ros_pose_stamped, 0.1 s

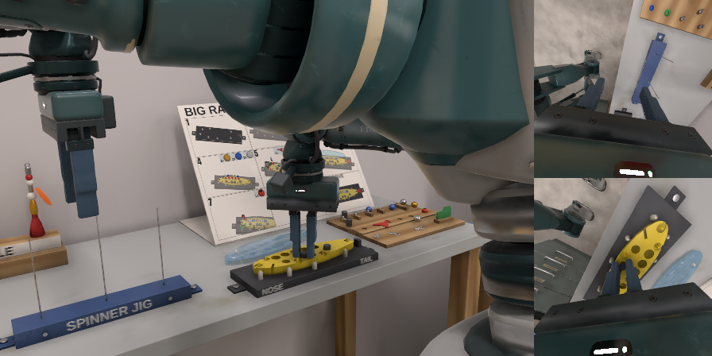R 368 -26 43, 0 0 -100, 71 71 0, 12. L 323 316 201, 0 0 -100, 100 0 0, 63. Base. Camera -233 405 341, 83 -50 -23, -52 -85 -3
right_pose: {position: {x: 0.3677, y: -0.0261, z: 0.0430}, orientation: {x: 0.382, y: 0.924, z: 0.002, w: 0.000}}
right_gripper: {position: 0.0117}
left_pose: {position: {x: 0.3227, y: 0.3158, z: 0.2010}, orientation: {x: 0.706, y: 0.708, z: 0.001, w: 0.000}}
left_gripper: {position: 0.0631}
base: {forward: 0.0000, left: 0.0000, turn_left: 0.000}

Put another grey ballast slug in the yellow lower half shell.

right_pose: {position: {x: 0.3678, y: -0.0260, z: 0.0431}, orientation: {x: 0.382, y: 0.924, z: -0.002, w: 0.000}}
right_gripper: {position: 0.0257}
left_pose: {position: {x: 0.3227, y: 0.3155, z: 0.2012}, orientation: {x: 0.706, y: 0.708, z: 0.001, w: 0.000}}
base: {forward: -0.0001, left: 0.0000, turn_left: 0.000}
